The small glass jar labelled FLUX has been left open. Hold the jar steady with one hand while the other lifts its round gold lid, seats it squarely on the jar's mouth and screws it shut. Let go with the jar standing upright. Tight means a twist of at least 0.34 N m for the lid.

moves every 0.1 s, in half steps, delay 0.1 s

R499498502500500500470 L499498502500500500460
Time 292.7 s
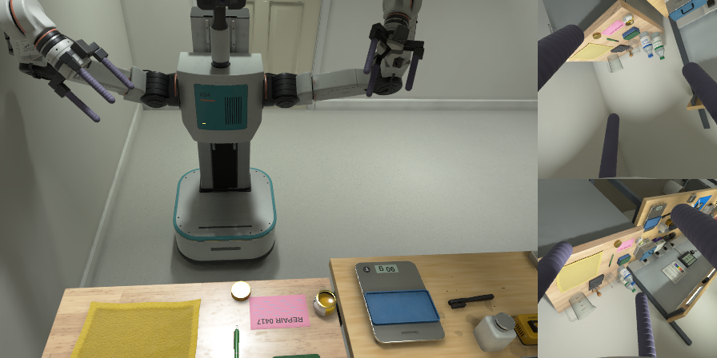C542 R416626449570568478542486590116e332641532 L577618468475557422591486460116e616661570

R514500490495502496500 L493506485501494504460
R539502471489502490500 L480516459504486514460
R562506454485504482500 L470528433506478521475
R577510442481506476500 L465534416506472525500
R582508439477506473500 L463538411505470527500
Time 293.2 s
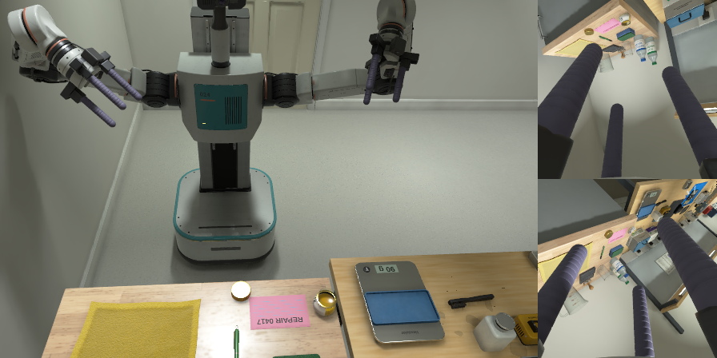C542 R426628441575559470543490590086e332642530 L573622457478557421596499472075e615660567

R581508441476508473500 L460538412505468529500
R580510445474508472500 L462538413505468529500
R579512449474508472500 L465536416505468529500
R574512451474508472500 L467534417505468527500
R570514456474506472500 L468534421505470527500
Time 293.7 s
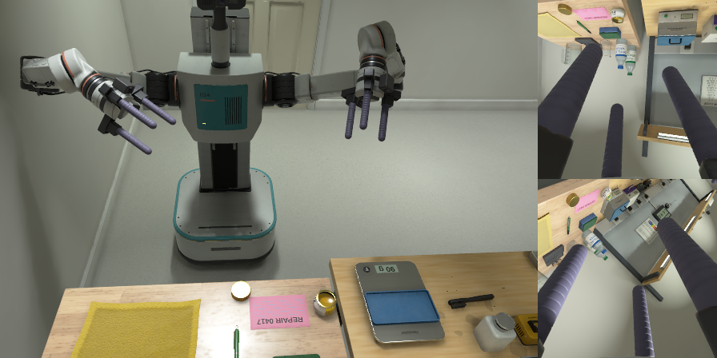C542 R448631425584531455548499588086e334648522 L563633432486558420596526502075e611654554

R566514461474506470500 L468534426505472527500
R560516466474508470500 L473532430504472525500
R557518471474508472500 L475532432504472525500e471494442
R553518474474508472500 L473530436504474525500e470500439
R550520477474508472500 L475530438505474523500e467496442
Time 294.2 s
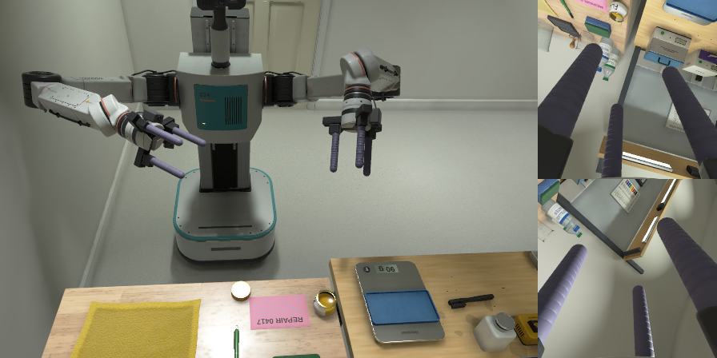C542 R466636414584498446554507584086e338655512 L555643412493561421583548529075e604650539

R549522481474506472500 L478530440505474523500
R546524484472506471500e540566440 L478530440505474523500
R543528485471508469500e547576438 L476532439504474525500
R544532490469510466500e555582438 L476534439504472525500
R540534495470510464500e562592441 L480532440504472525500
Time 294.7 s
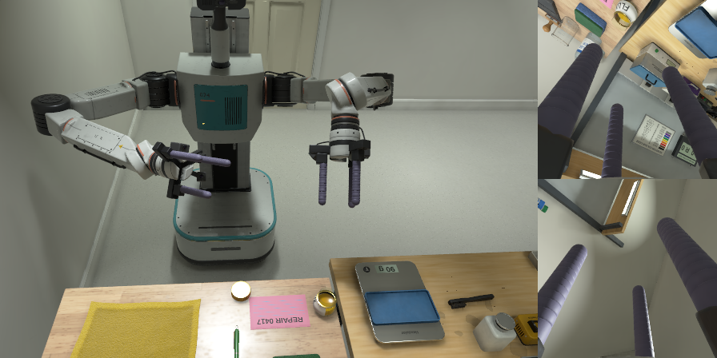C542 R478643408575462446562512577086e347668498 L548653394498564423560562551075e594649524

R536538500468510464500 L480532442504474525500
R532542507464510462500 L481532445505474523500
R529546514464510462500 L482532447505474523500
R523550520463510460500 L485532451505474523500
R518554527461510459500 L486532453505474523500
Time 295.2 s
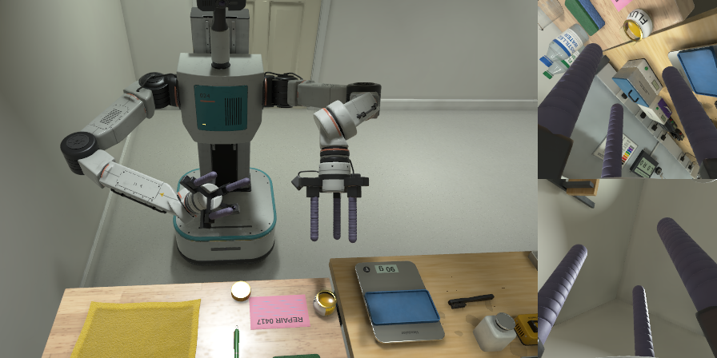C542 R487655409551425458573512567086e366693485 L543663378502569428529569566075e581651510

R512560532463510460500 L489530458504478520500
R506560538465510461500 L490530463502480518500
R502560543465508461500 L494524468503482516500
R498558544466508463500 L494522475502486513500
R495554540471508469500 L496518480501490509500
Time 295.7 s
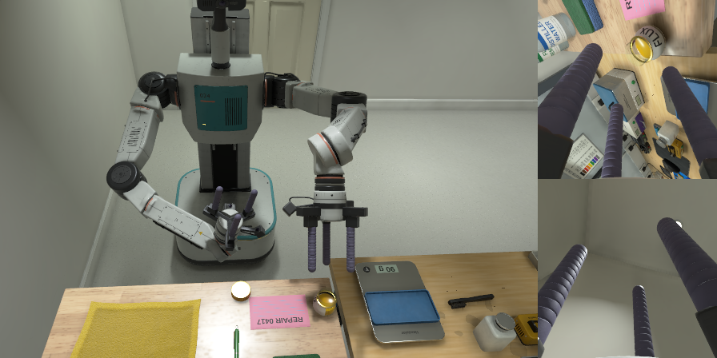C542 R490671418516402485582505558086e396719483 L541672366503573432502568573075e569654501

R493544538477508475500 L498514487501492504500
R495528528485504482500 L498508493499496502500
R495510513
L497496501500500500500
R496498501 L497496503
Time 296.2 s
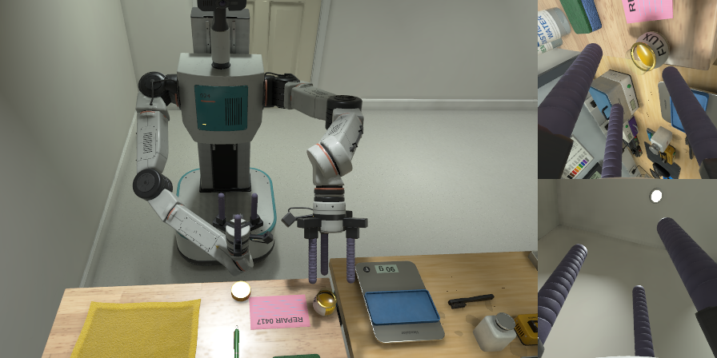C542 R489680425500400500584500554086e414729487 L541675363503573432496568573075e564656498

R497498501
hold
hold
R497494503 L497494503
hold
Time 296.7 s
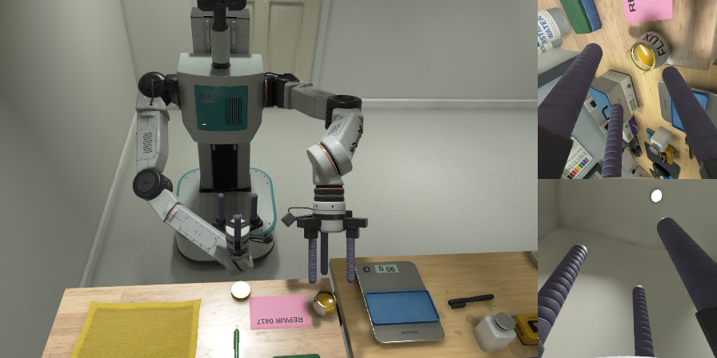C542 R489680425500400500584500554086e414729487 L541675363503573432496568573075e564656498

R497496503
hold
L499498504
hold
L498508493
L498522480
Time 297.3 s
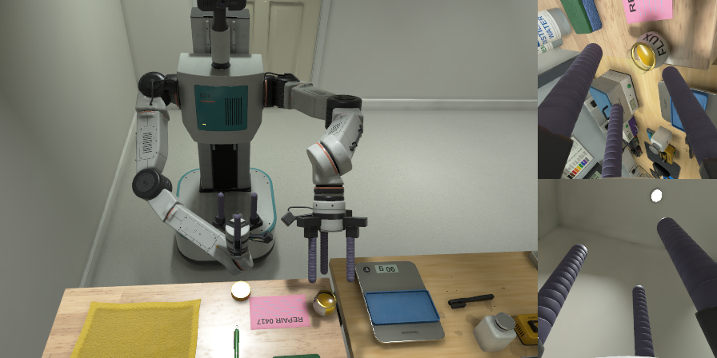C542 R489680425500400500584500554086e414729487 L541675363503573432496568573075e564655498

L498532474
L501532473
L499526478
L499518485
L500508494
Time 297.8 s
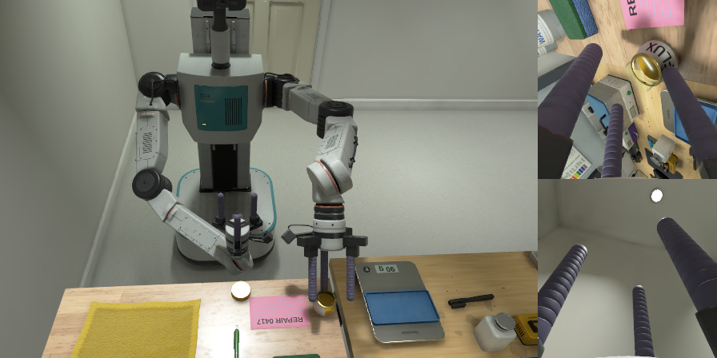C542 R489680425500400500584500554086e414729487 L541683356503574432497568574075e558660494

hold
hold
L499498504500500500460
hold
L497498503
hold
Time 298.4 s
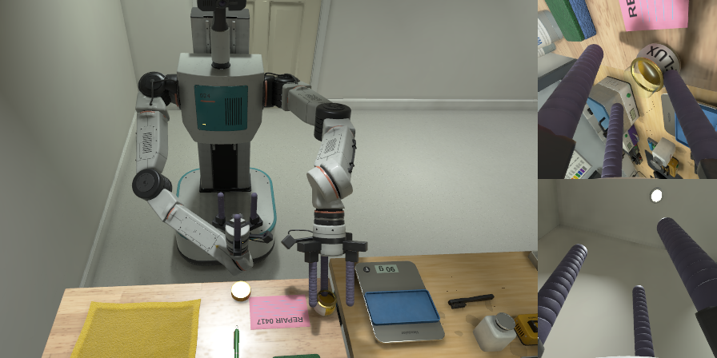C542 R489680425500400500584500554086e414729487 L541684355503574432496568574063e556660493

hold
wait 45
L499494504
L496474507
L489450513
L475430530500502500500
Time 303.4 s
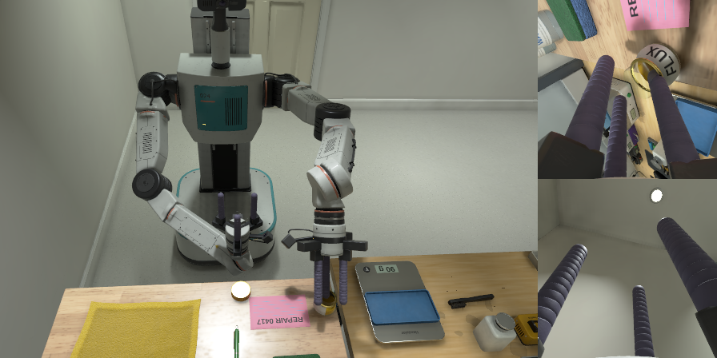C542 R489680425500400500584500554086e414729487 L541682355503574432496568574044e556660493

L464424545500504500500
L457440557500508500500
L448464565500512500500
L443478569500514500500
L436482577502516501500
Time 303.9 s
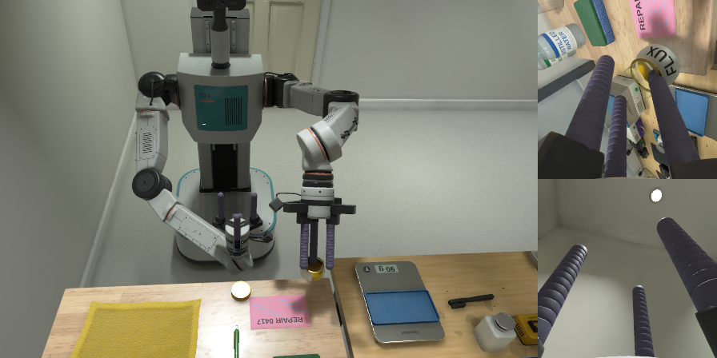C542 R489680425500400500584500554086e414729487 L531667367500573432501568573044e563651499

L429486584502518501500
L426486587502520501500
L426488587502522501500
L428488587502522501500
L428490587502520501500
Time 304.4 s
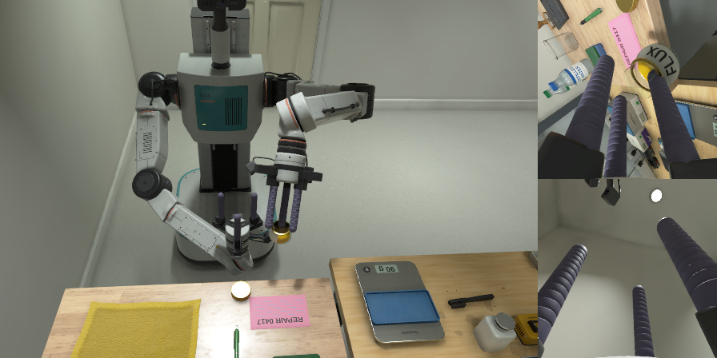C542 R489680425500400500584500554086e414729487 L513663389488573433513568572044e575649507

L426492587502518501500
L426498587502516501500
L429504585500514500500
L436518575500510500500
L453544556
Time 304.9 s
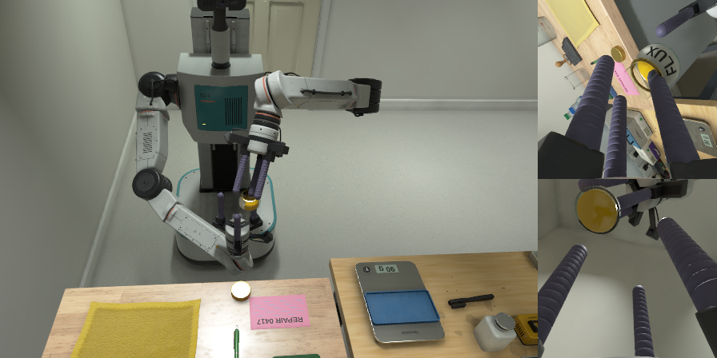C542 R489680425500400500584500554086e414729487 L494662413478573435524568569044e581647512

L471558535
L487554514
L496536505
L499516504
hold
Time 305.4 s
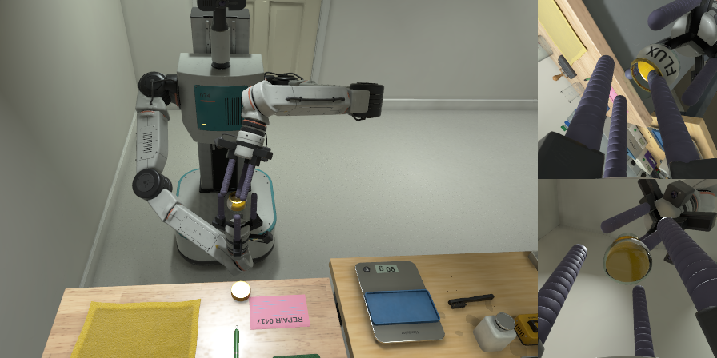C542 R489680425500400500584500554086e414729487 L487675421477573436525568569044e583651512

hold
R497498503498502499460
R499498502500502500460
R499496502500500500460
hold
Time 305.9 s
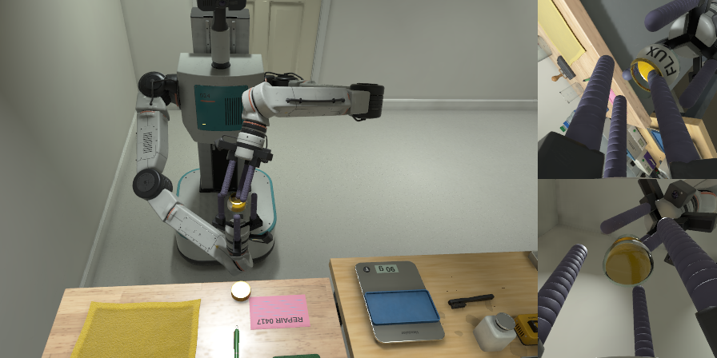C542 R489680425500400500585500553086e414729487 L487675421477573436525568569044e583652512

R497498503500500500470
hold
L497498501500500500500
hold
hold
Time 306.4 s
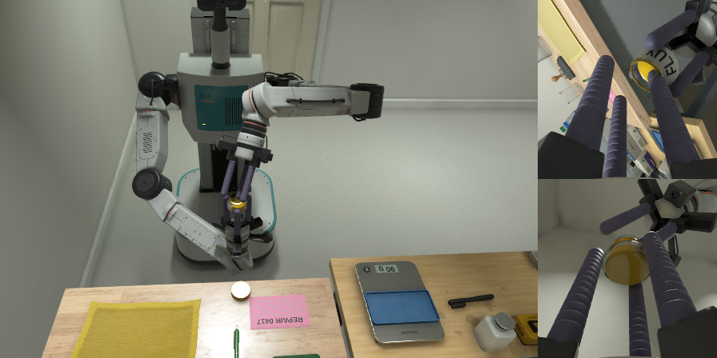C542 R489680425500400500585500553051e414729487 L487675421476573436526568569044e583652512

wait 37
L497496501500500500525
hold
hold
hold
L499496502
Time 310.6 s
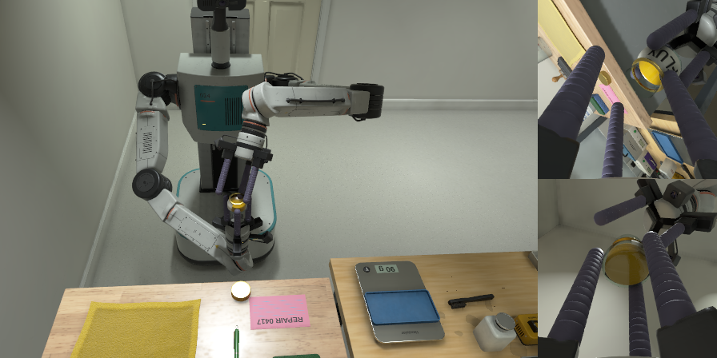C542 R489680425500400500585500553051e414729487 L487675421476573436526568569069e583652512

L499476502
L501454498
L503446473500498500500
L509454444503496499500
L513478420504496499500
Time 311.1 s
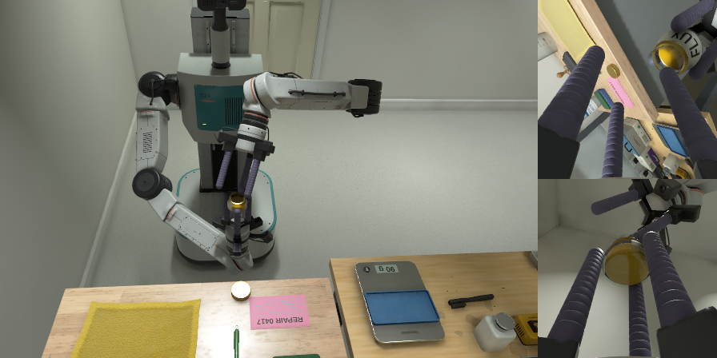C542 R489680425500400500585500553051e414729487 L488666417477574437525568569069e581648511

L516502408503494499500
L520518405503494499500
L519524407503494497500
L517530407503492497500
L514532410503492499500
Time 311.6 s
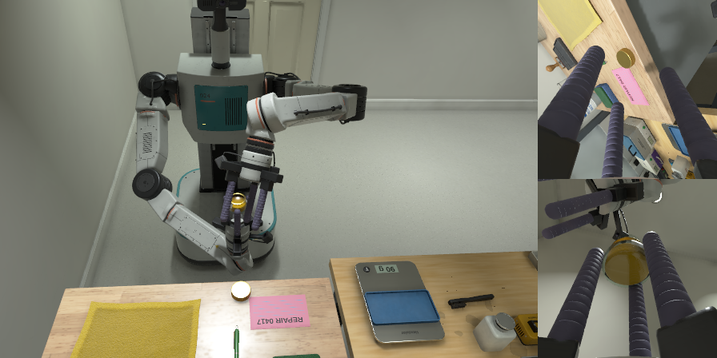C542 R489680425500400500585500553051e414729487 L493669391481577439523563574069e568648502

L510542415503494499500
L505550424
L497550442498498499500
L494540462
L495520484
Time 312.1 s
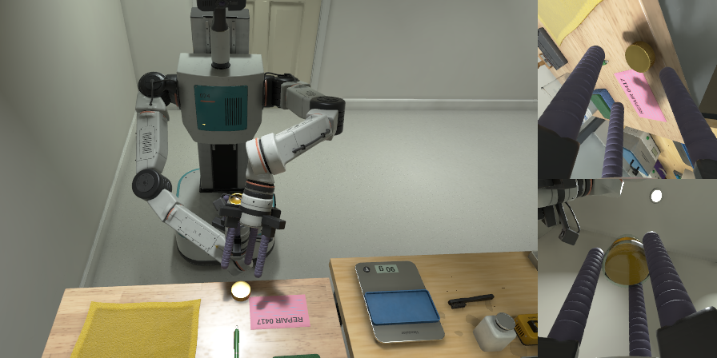C542 R489680425500400500585500553051e414729487 L495681370484579441520561576069e551655493

hold
hold
R499496502 L498510493
L495522484500500500492
L493528478
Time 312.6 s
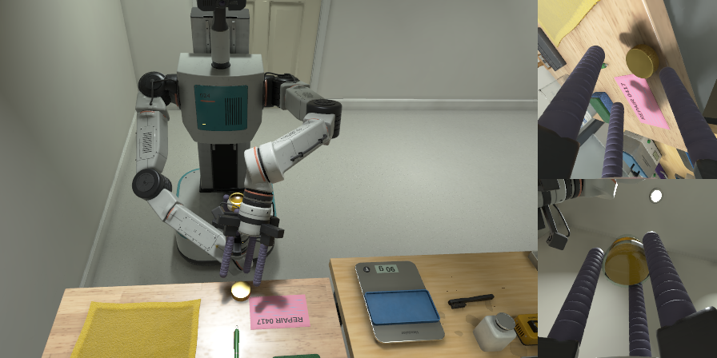C542 R489680425500400500585500553050e414729487 L494685367484579440520562576069e547658491

L492526480
L494522485
L495516490
hold
hold
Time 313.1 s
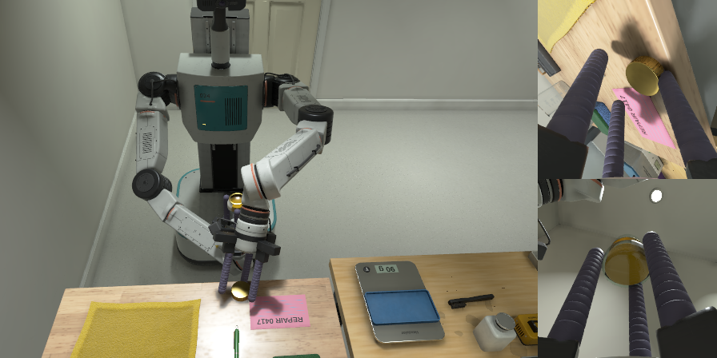C542 R489680425500400500585500553050e414729487 L493691363484579440520562576061e543661489

hold
L499498502500500500480
hold
hold
hold
hold
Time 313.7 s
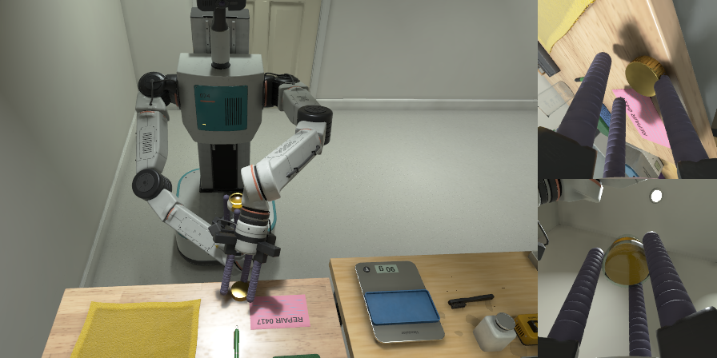C542 R489680425500400500585500553050e414729487 L493691363484579440520562576051e542661489

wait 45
L499494504
L499476508
L498454512498498499500
L498434525498492499500
L497422541500486500500
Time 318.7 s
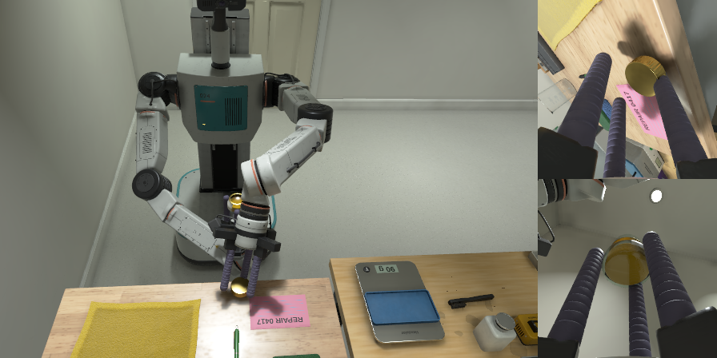C542 R489680425500400500585500553050e414729487 L493686363484578440519562576051e542659490

L499428559503480499500
L498442573503476499500
L496458585500472500500e538462524
L498468592500468500500e536464525
L497474596503466499500
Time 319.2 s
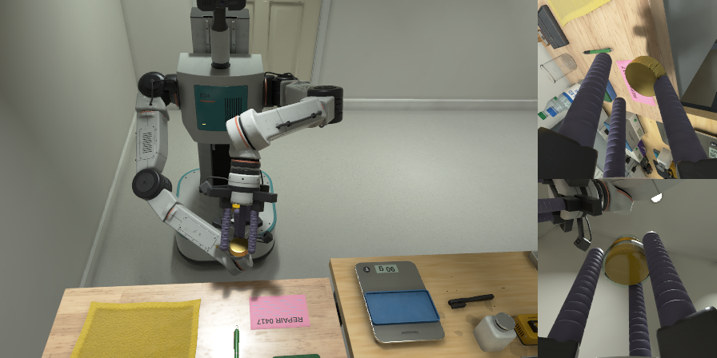C542 R489680425500400500585500553050e414729487 L492669380496578438504563578051e551646496

L496478598503466499500
L494484599502468501500
L495490600502470501500
L494498597503476499500
L495506589503484499500
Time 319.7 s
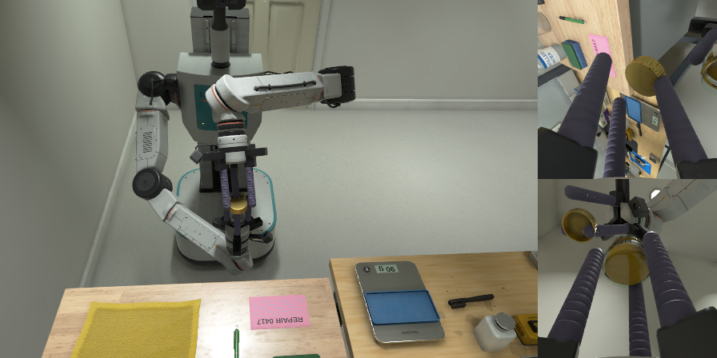C542 R489680425500400500585500553050e414729487 L491664409516578439479563575051e558633507

L495518564503492499500
L495528539
L496522518
L498506506502500501500
hold
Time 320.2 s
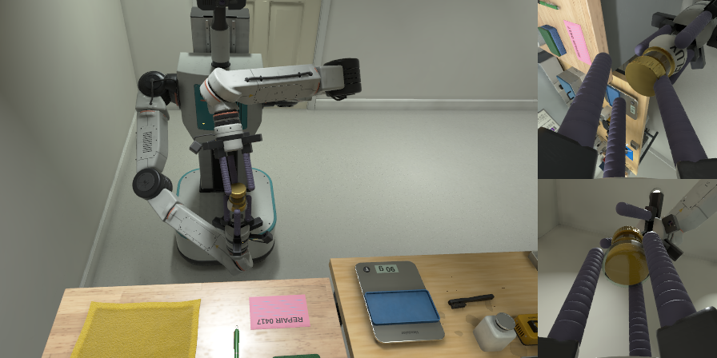C542 R489680425500400500585500553050e414729488 L490669421520578441475562574051e561632509

hold
hold
hold
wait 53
L499500504492500497500
L498502506487500495500
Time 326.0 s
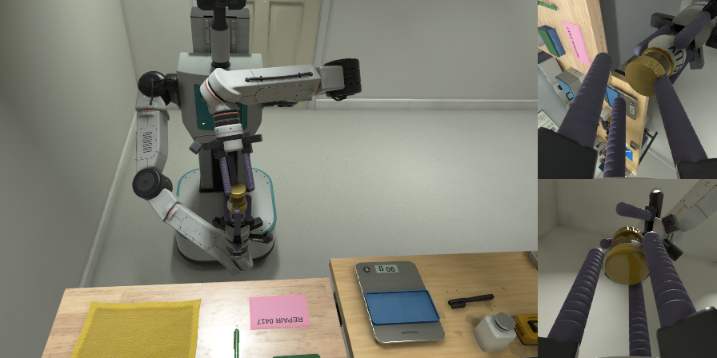C542 R489680425500400500585500553050e414729487 L490669421520578441475562574051e561632509

L498502506485500495500
L500502500491500497500
L502502494498500499500
L501504496506500502500
L500506500511500504500
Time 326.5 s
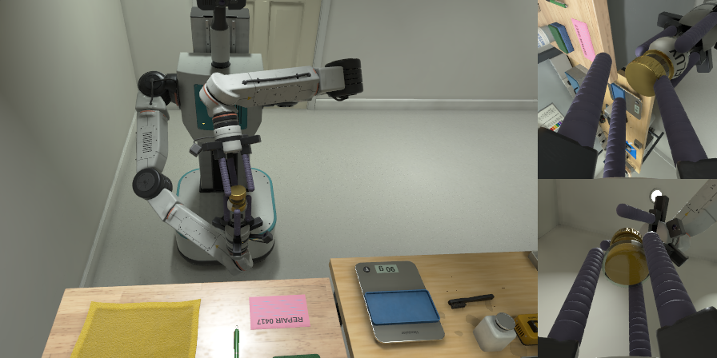C542 R489680425500400500585500553050e414729488 L490670421521573435477568569051e562632509

L499508502511500504500
L499508504509500503500
L499506504
L499506504
hold
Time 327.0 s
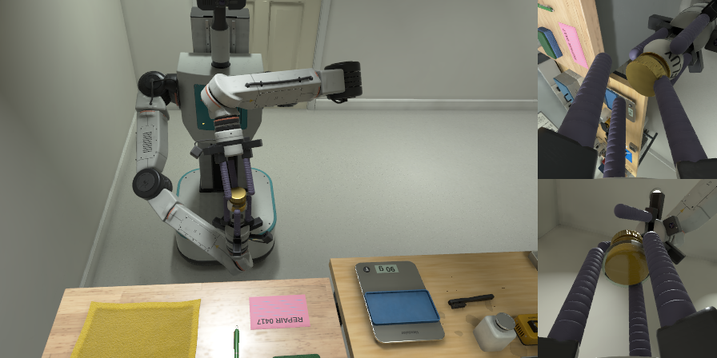C542 R489680425500400500585500553050e414729488 L490672421519578441475562574051e562634508

L499502502
hold
hold
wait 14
L499502502500500500520
hold
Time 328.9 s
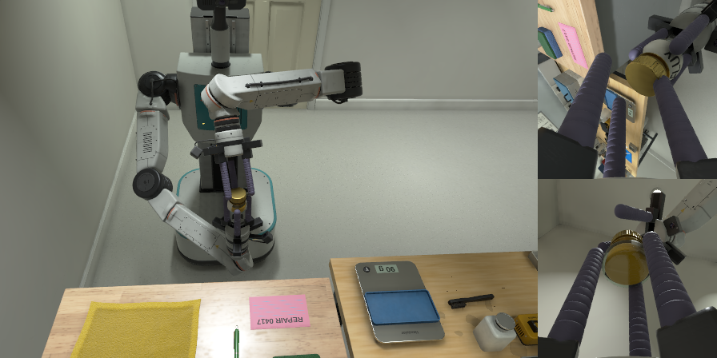C542 R489680425500400500585500553050e414729488 L490673421519578441475562574051e562634508

hold
hold
L499498504502498501500
L498500506511490510500
L497502508521482520500
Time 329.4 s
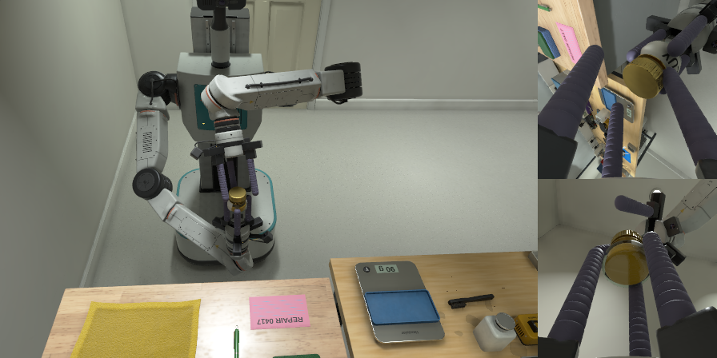C542 R489680425500400500585500553050e414729487 L490673421519580443473560575071e562634508

L495504509528478524500
L494504511530474523500
L496502511532472524500
L496504511533472522500
L498508512533472520500
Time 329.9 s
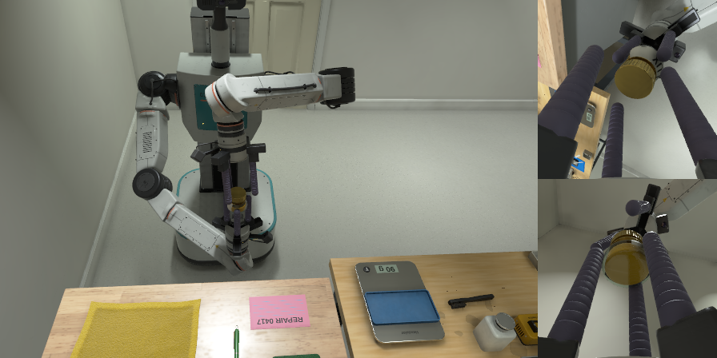C542 R489680425500400500585500553050e414729488 L490675423510595471444529578071e557636504

L496508511532472517485
L496504511529472514500
L496502511526478511461
L497500508515488505500
hold
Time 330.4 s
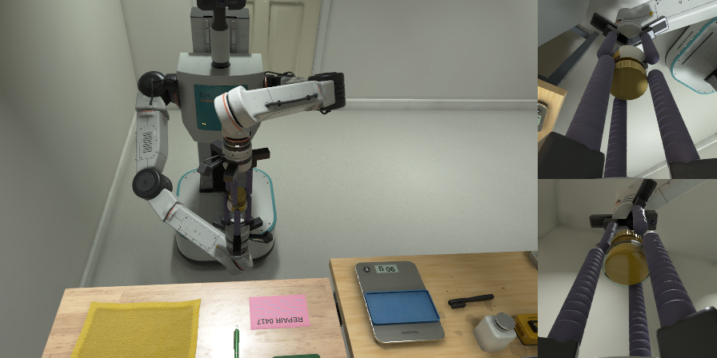C542 R489680425500400500585500553050e414729488 L489676425500600499425501566043e550638500

hold
hold
hold
L499500504502536501500e489484507
L499500504502572501500e482464517
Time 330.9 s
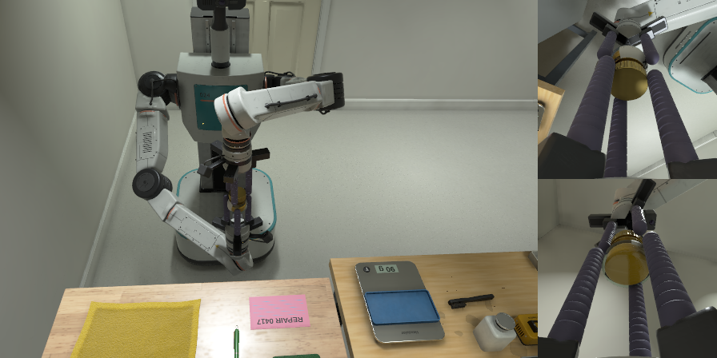C542 R489680425500400500584500553050e414729488 L489677425500600499427500568042e549638500

L498498506500584500500e482466515
L498498506501584498500
L499500504501582498500
L499502504503582499500
L499500504502582501500
